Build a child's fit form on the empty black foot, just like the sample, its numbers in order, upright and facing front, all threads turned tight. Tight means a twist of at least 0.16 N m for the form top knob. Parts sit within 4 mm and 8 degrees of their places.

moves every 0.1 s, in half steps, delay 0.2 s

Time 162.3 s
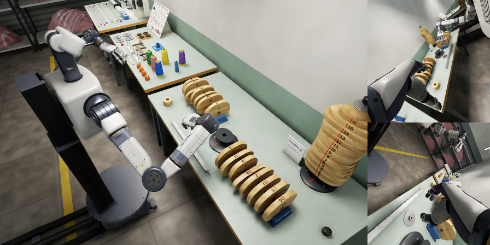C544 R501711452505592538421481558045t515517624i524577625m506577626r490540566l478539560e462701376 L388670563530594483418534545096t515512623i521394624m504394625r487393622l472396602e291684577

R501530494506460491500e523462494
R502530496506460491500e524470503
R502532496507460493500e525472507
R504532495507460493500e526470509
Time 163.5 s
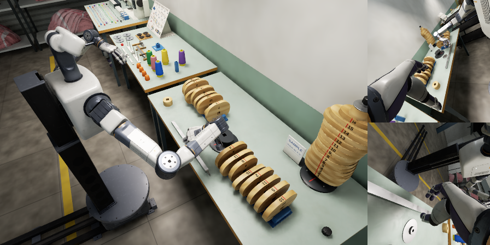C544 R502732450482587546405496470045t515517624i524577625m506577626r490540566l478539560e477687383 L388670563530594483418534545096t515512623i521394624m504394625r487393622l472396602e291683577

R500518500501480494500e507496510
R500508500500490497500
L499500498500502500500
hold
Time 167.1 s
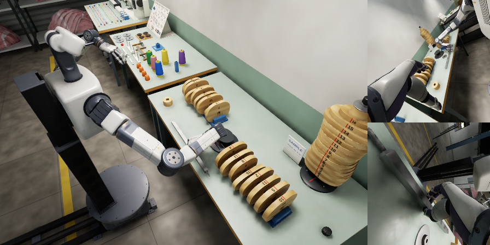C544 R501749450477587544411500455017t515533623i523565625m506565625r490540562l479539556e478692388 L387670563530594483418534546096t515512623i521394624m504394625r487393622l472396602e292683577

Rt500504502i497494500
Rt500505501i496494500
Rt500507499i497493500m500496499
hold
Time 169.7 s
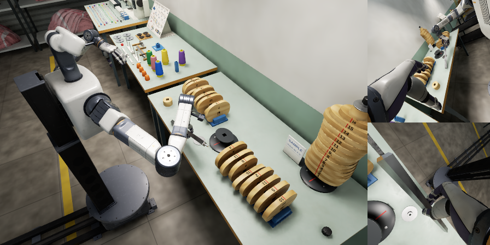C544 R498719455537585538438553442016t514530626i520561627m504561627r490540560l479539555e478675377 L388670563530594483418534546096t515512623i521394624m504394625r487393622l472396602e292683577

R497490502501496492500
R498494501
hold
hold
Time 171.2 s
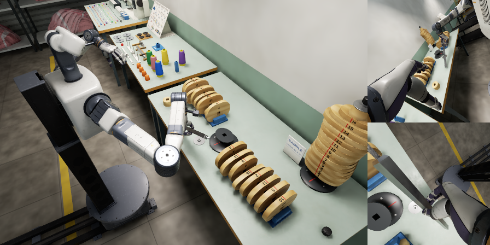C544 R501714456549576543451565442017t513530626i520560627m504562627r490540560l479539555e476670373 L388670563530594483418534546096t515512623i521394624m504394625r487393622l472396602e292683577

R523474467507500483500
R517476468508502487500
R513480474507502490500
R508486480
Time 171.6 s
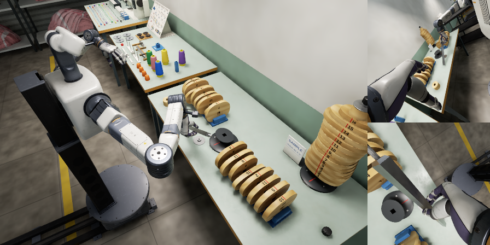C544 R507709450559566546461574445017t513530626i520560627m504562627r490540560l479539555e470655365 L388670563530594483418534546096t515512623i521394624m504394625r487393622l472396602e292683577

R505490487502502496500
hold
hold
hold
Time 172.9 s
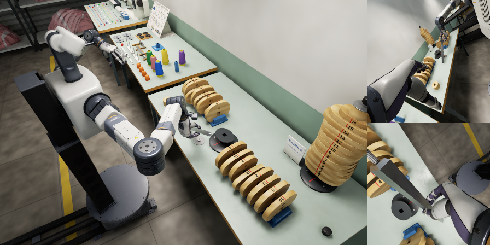C544 R509706446562562547464577447017t513530626i520560627m504563627r490540560l479539555e466647362 L388670563530594483418534546096t515512623i521394624m504394625r487393622l472396602e292683577

R485526476500506510500
R480532472499510513500
R475538469503514515500
R469536470507518517500
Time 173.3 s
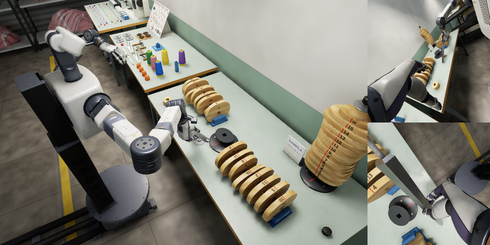C544 R506711442561566545458574448017t514530626i520561627m504562627r490540560l479539555e464642361 L388670563530594483418534546096t515512623i521394624m504394625r487393622l472396602e292683577

R467532474511524519500
R463528480513528522500e480480490
R462524485513528522500
R461520491511528522500
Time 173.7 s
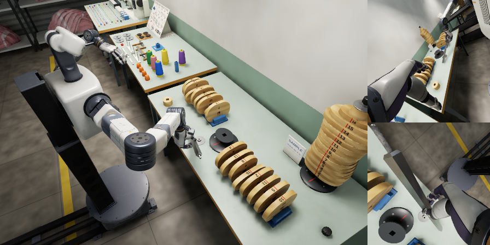C544 R500719436558571540441571461016t515530626i520561627m504562627r490540560l479539555e460636359 L388670563530594483418534546096t515512623i521394624m504394625r487393622l472396602e292683577

R460516492507528524500
R459512497507526527500
R460508499507526527500
R460506502506528525500
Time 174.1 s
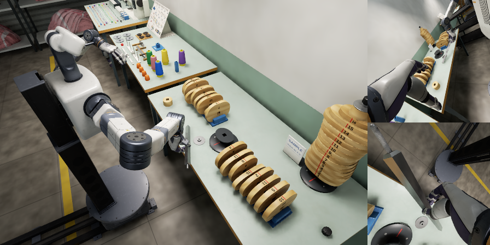C544 R491723433553578533423561481016t515530626i520561627m504562627r490540560l479539555e458634358 L388670563530594483418534546096t515512623i521394624m504394625r487393622l472396602e292683577

R460502506506528525500
R461498508504526527500
R463496510504528527500
R462492512504528527500
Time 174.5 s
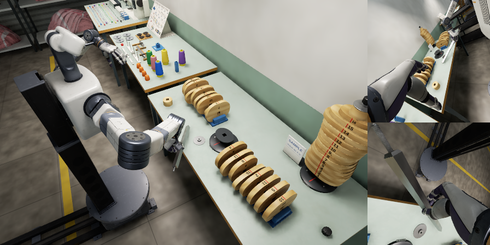C544 R482725434543586527411545501016t515530626i520561627m504562627r490540560l479539555e457634358 L388670563530594483418534546096t515512623i521394624m504394625r487393622l472396602e292683577

R464490516501526526500
R467486519501526526500
R468484520501528526500
R469480522501528526500
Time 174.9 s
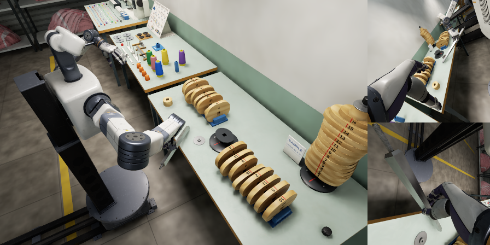C544 R473724436531593521406527520016t515530626i520561627m504561627r490540560l479539555e458635358 L388670563530594483418534546096t515512623i521394624m504394625r487393622l472396602e292683577

R471478525500528527500
R474476529500526527500
R475472530499528526500
R479470532499528526500
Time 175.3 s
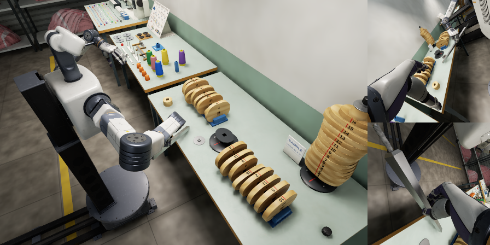C544 R466720441515597516409508541016t515530626i520561627m504561627r490540560l479539555e459636358 L388670563530594483418534546096t515512623i521394624m504394625r487393622l472396602e292683577

R480468534499528526500
R486468535499528526500
R487468536497528524500
R491466539497530524500
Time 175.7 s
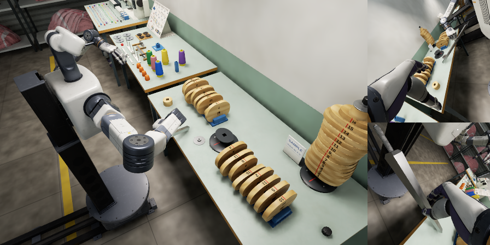C544 R461713448500599513420492559016t515530626i520561627m504561627r490540560l479539555e460639359 L388670563530594483418534546096t515512623i521394624m504394625r487393622l472396602e292683577

R492464540497530524500
R495466541497528524500
R499466540497530524500
R503466542497530524500
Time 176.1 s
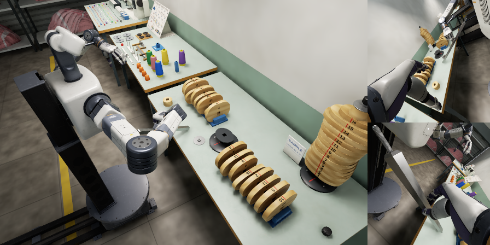C544 R458706457484598513437480575016t515530626i520561627m504561627r490540560l479539555e463643360 L388670563530594483418534546096t515512623i521394624m504394625r487393622l472396602e292683577

R506466543496530522500
R509470540496528522500
R511472536497524520500
R509478530499520516500
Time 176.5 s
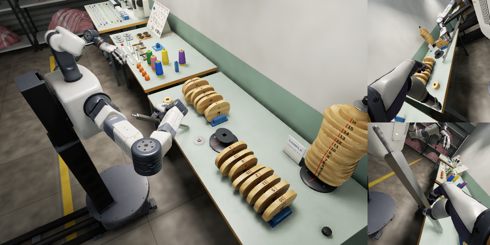C544 R459699466471594515459473587016t515530626i520561627m504561627r490540560l479539555e466648362 L388670563530594483418534546096t515512623i521394624m504394625r487393622l472396602e292683577

R509484523498516511500
R506488515499512508500
R503492510499508506500
R502496506
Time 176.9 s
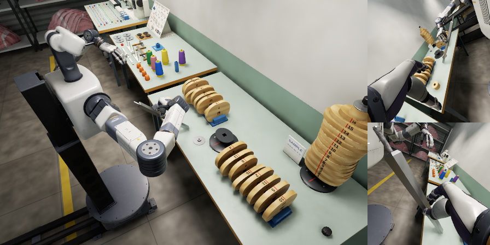C544 R461694472463591518475471593016t515530626i520561627m504561627r490540560l479539555e468652363 L388670563530594483418534546096t515512623i521394624m504394625r487393622l472396602e292683577

R501498502
hold
hold
hold
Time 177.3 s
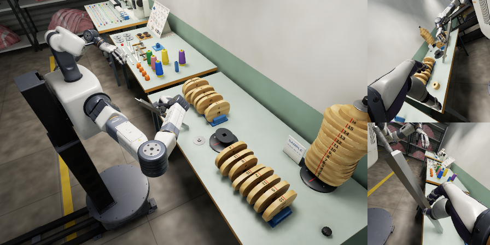C544 R461694473461590519478471593016t515530626i520561627m504561627r490540560l479539555e469652363 L388670563530594483418534546096t515512623i521394624m504394625r487393622l472396602e292683577

R504496502500502503500
R508494504499504506500
R515490507499506508500
R520486510499508513500
R525484514500512514500
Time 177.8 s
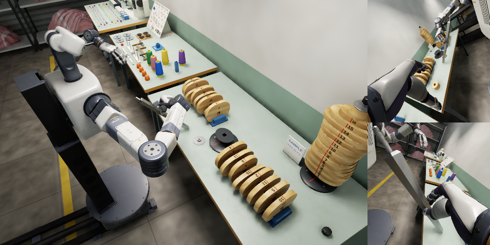C544 R463693474459589519482471594016t515530626i520561627m504561627r490540560l479539555e469653364 L388670563530594483418534546096t515512623i521394624m504394625r487393622l472396602e292683577

R530482518500514517500
R537480520498518521500
R541478523497520524500
R546478526497522527500
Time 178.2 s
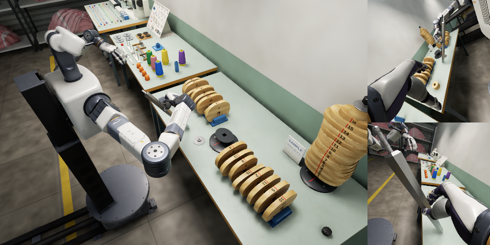C544 R469689478449583524495470595016t514530626i520561627m504561627r490540560l479539555e471658366 L388670563530594483418534546096t515512623i521394624m504394625r487393622l472396602e292683577

R547478528497524527500
R547478528496526525500
R549478527495526523500
R549476527493528522500
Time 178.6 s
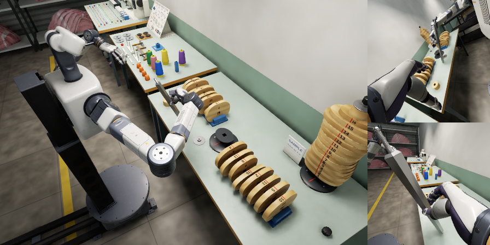C544 R478684484439573531518474595016t514530626i520561627m504561627r490540560l479539555e475664370 L388670563530594483418534546096t515512623i521394624m504394625r487393622l472396602e292683577

R549476524492530520500
R550472518492530520500
R551470513494530519500
R558466505494530516500
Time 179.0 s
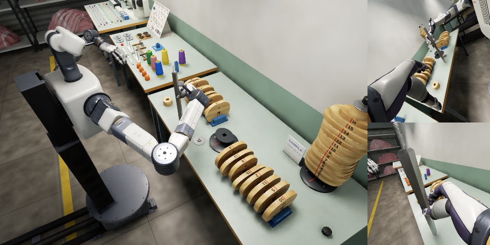C544 R489678489435564541541484590016t514530626i520561627m504561627r490540560l479539555e477667374 L388670563530594483418534546096t515512623i521394624m504394625r487393622l472396602e292683577

R562464497495528513500
R561464489495526511500
R560466481496524508500
R561468476497522507500
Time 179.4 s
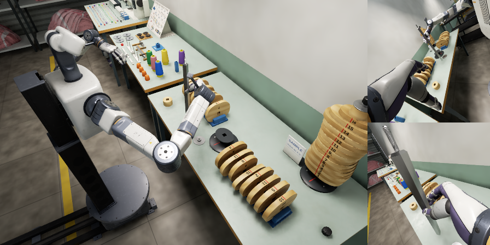C544 R502671489438559552560493579016t513530626i520561627m504561626r490540560l479539555e478665375 L388670563530594483418534546096t515512623i521394624m504394625r487393622l472396602e292683577

R561470471496522505500
R560472467498520504500
R560474467500520503500
R559478465498520501500
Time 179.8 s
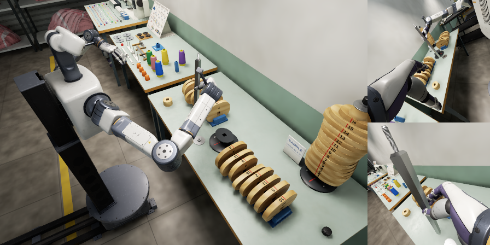C544 R516664484445558560573497569016t513530626i520561627m504561627r490540560l479539555e478663374 L388670563530594483418534546096t515512623i521394624m504394625r487393622l472396602e292683577

R559480463500520500500
R558482461500518500500
R558484461500518500500
R559488463500516500500
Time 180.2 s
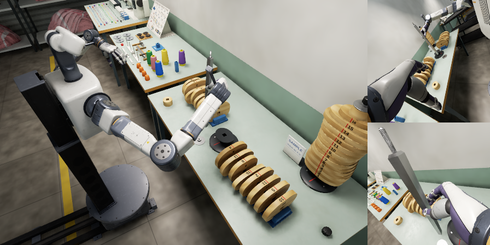C544 R529660476454558567582498558016t513530626i520561627m504561627r490540560l479539555e477662373 L388670563530594483418534546096t515512623i521394624m504394625r487393622l472396602e292683577

R556492465500514500500
R550496467500512500500
R543496471500510500500
R535498477500508500500
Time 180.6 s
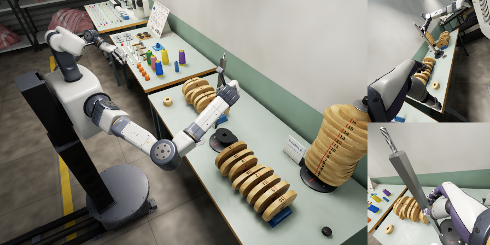C544 R541659468461558572588498548016t513530626i520561627m504561627r490540560l479539555e478662374 L388670563530594483418534546096t515512623i521394624m504394625r487393622l472396602e292683577

R527498483499508498500
R519500489499506498500
R511500492500504500500
R505500497
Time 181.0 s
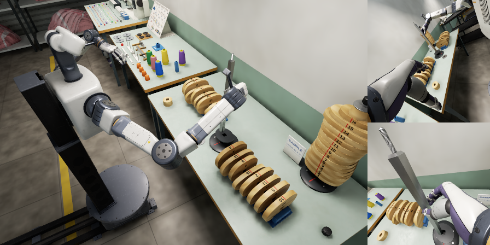C544 R548658464466558574590498543016t513530626i520561627m504561627r490540560l479539555e479662375 L388670563530594483418534546096t515512623i521394624m504394625r487393622l472396602e292683577

hold
R500498500
hold
hold
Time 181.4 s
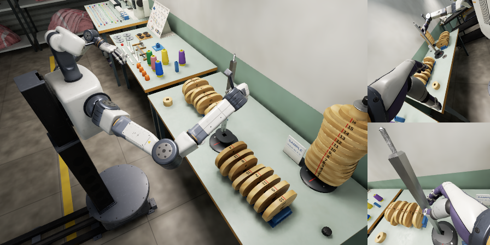C544 R549659464466558574590498543016t513530626i520561627m504561627r490540560l479539555e479662375 L388670563530594483418534546096t515512623i521394624m504394625r487393622l472396602e292683577

hold
hold
hold
hold
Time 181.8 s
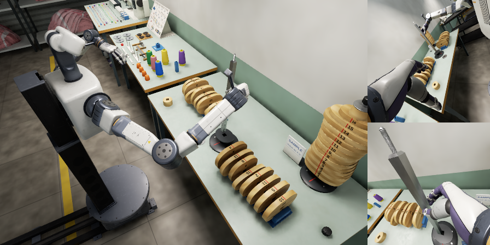C544 R549659464466558574590498543016t513530626i520561627m504561627r490540560l479539555e479662375 L388670563530594483418534546096t515512623i521394624m504394625r487393622l472396602e292683577

hold
hold
hold
R499500498500502500500
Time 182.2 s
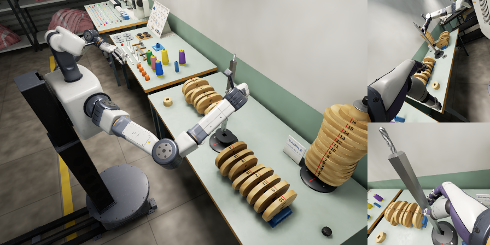C544 R549659464466558574590498543016t513530626i520561627m504561627r490540560l479539555e479662375 L388670563530594483418534546096t515512623i521394624m504394625r487393622l472396602e292683577

R499500498500504500500
R497500500499504498500
R497500500499504498500
R499502498499504498500
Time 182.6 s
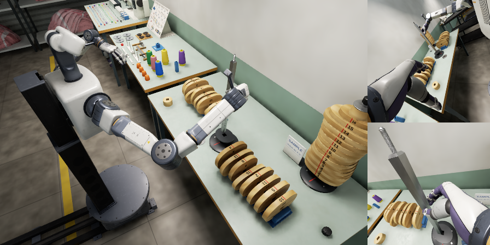C544 R549659464468559574591498541016t513530626i520561627m504561627r490540560l479539555e478662374 L388670563530594483418534546096t515512623i521394624m504394625r487393622l472396602e292683577

R499502498499506498500
R497502500499506498500
R497502500499506498500
R497502500500506500500
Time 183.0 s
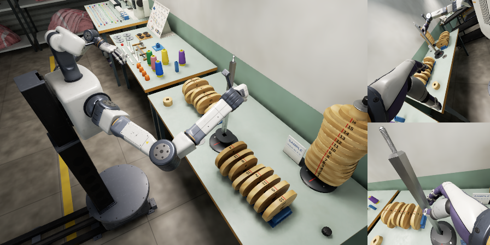C544 R549660464472560575593497537016t513530626i520561627m504561627r490540560l479539555e477661372 L388670563530594483418534546096t515512623i521394624m504394625r487393622l472396602e292683577

R500502500500504500500
R500500500499504498500
R500500500
hold
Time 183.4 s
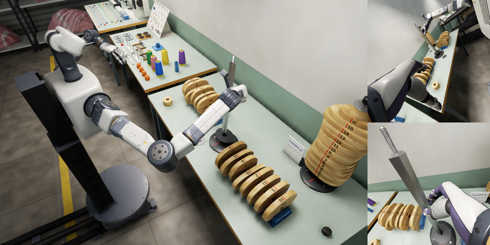C544 R549660464475560576594497534016t513530626i520561627m504561627r490540560l479539555e476660371 L388670563530594483418534546096t515512623i521394624m504394625r487393622l472396602e292683577

R499500498500502500500
hold
hold
hold
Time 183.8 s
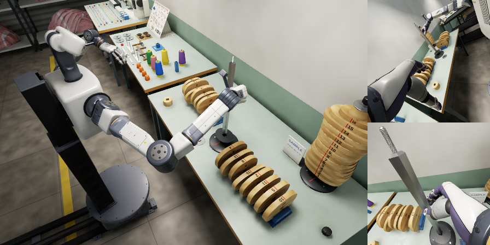C544 R549661464476560576594497533016t513530626i520561627m504561627r490540560l479539555e475659370 L388670563530594483418534546096t515512623i521394624m504394625r487393622l472396602e292683577

hold
hold
hold
hold
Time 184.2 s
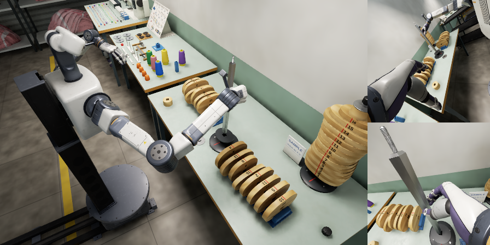C544 R549661464476560576594497533016t513530626i520561627m504561627r490540560l479539555e475659370 L388670563530594483418534546096t515512623i521394624m504394625r487393622l472396602e292683577

hold
hold
hold
hold
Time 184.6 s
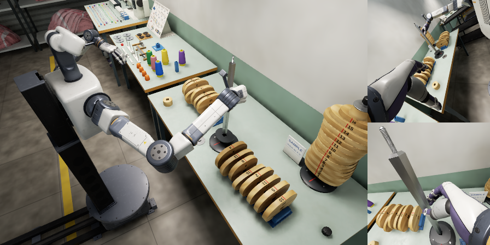C544 R549661464476560576594497533016t513530626i520561627m504561627r490540560l479539555e475659370 L388670563530594483418534546096t515512623i521394624m504394625r487393622l472396602e292683577

R500500500
R500504500
R502506499
R500506497
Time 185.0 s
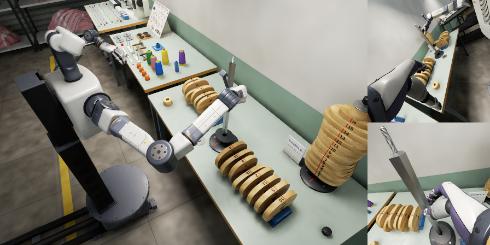C544 R549661464476561576594497533016t513530626i520561627m504561627r490540560l479539555e475659370 L388670563530594483418534546096t515512623i521394624m504394625r487393622l472396602e292683577

R500506497
R500504500
R500502500
R500502500
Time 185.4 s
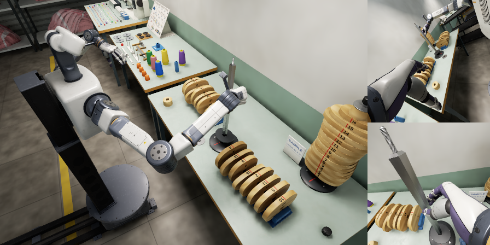C544 R549663463476560576594497533016t513530626i520561627m504561627r490540560l479539555e475659370 L388670563530594483418534546096t515512623i521394624m504394625r487393622l472396602e292683577

R500504500
R499506498
R499508498
R500510500
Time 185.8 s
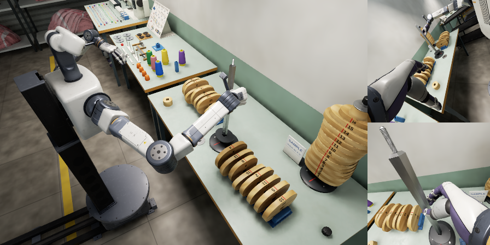C544 R549664463476560576594497533016t513530626i520561627m504561627r490540560l479539555e475659370 L388670563530594483418534546096t515512623i521394624m504394625r487393622l472396602e292683577

R500510500
R500506500
hold
R498500501
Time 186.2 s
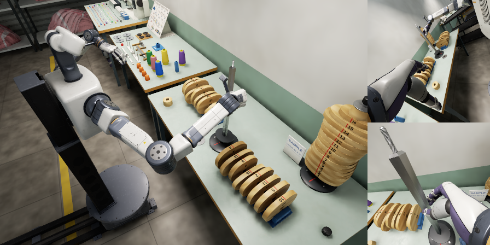C544 R549666463476561576595497533016t513530626i520561627m504561627r490540560l479539555e474659369 L388670563530594483418534546096t515512623i521394624m504394625r487393622l472396602e292683577

hold
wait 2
R499506498
R499514498
R498526501
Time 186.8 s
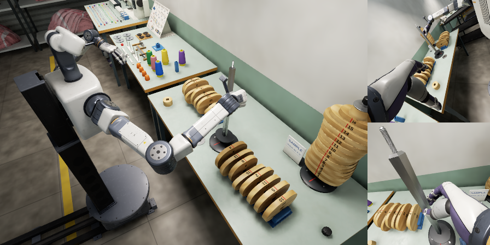C544 R549667463476560576594497533016t513530626i520561627m504561627r490540560l479539555e474659369 L388670563530594483418534546096t515512623i521394624m504394625r487393622l472396602e292683577

R498532501
R498536501
R497534500499500498500
R497526500
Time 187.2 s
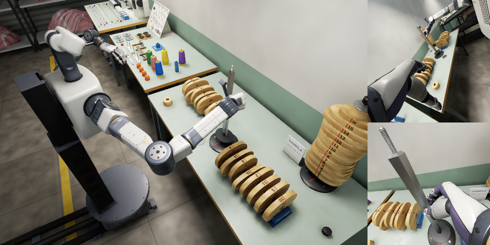C544 R549673464476560576594497533016t513530626i520561627m504561627r490540560l479539555e473659368 L388670563530594483418534546096t515512623i521394624m504394625r487393622l472396602e292683577

R500516500
R500508500
hold
hold
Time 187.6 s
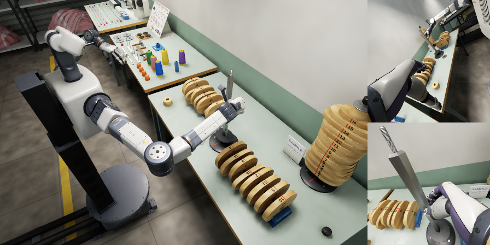C544 R549677464476561576594496533016t514530626i520561627m504561626r490540560l479539555e473659368 L387670563530594483418534546096t515512623i521394624m504394625r487393622l472396602e292683577

R500506500t500506499i500496499
Rt500502500i500499500m500499500
Rt500499500i500501500m500501500
Rt500497500i499503500m500504500
Rt499495500i499505500m499506500
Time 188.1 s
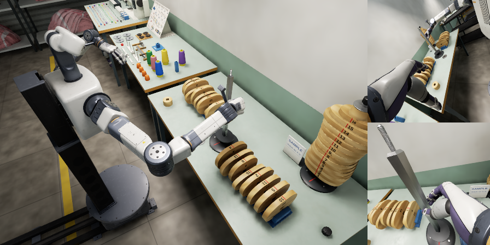C544 R548678464476561576594496533017t515529627i520561627m504561627r490540560l479539555e473659368 L387670563530594483418534546096t515512623i521394624m504394625r487393622l472396602e292683577

Rt500491498i501511498m501510499r500500502l500500502
Rt500495498i503507498m502506499r500501504l500500503
Rt501499498
Ri502500500m502500500r500500503l500500502
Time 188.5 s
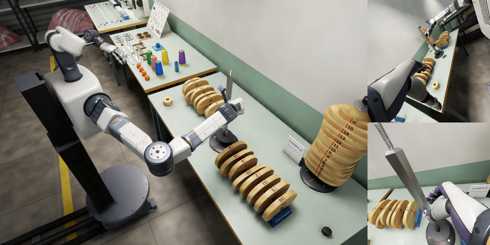C544 R548678464476561576594496533032t514522626i520569626m504569626r491540561l479539556e473659368 L388670563530594483418534546096t515512623i521394624m504394625r487393622l472396602e292683577

Rt500502500l500500502
Rt500501500i501499500
Rr499500501
hold
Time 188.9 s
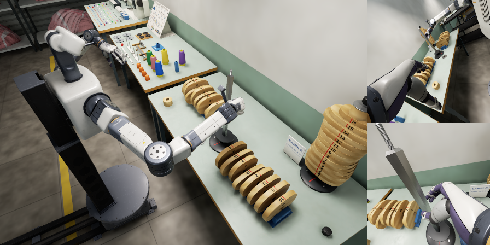C544 R548678464476561576594496533032t515523624i523571625m506570626r491540565l478539559e473659368 L388670563530594483418534546096t515512623i521394624m504394625r487393622l472396602e292683577

R500504503496498498500
R500512503490496497500
R499520506482494496500
R497524507477492495500
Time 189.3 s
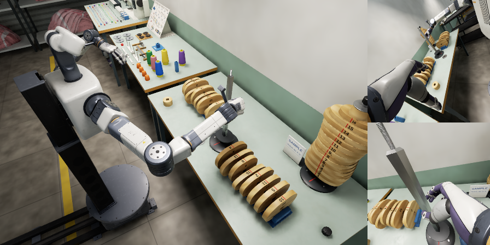C544 R548679464476563574594496534032t515524624i524570625m506570626r490540566l478539559e473660368 L388670563530594483418534546096t515512623i521394624m504394625r487393622l472396602e292683577

R499526508477490495500
R499528508477492495500
R497522507480494497500
R498514504488496497500
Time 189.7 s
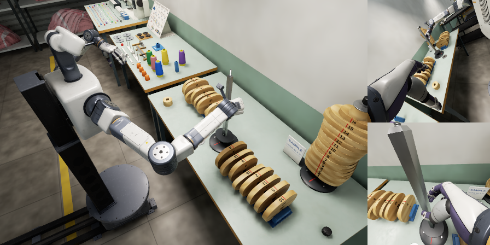C544 R548684465474575562592498540032t515524624i524570625m506570626r490540566l478539559e477663372 L388670563530594483418534546096t515512623i521394624m504394625r487393622l472396602e292683577

R500506503493496497500
hold
R500500500500500500500
hold
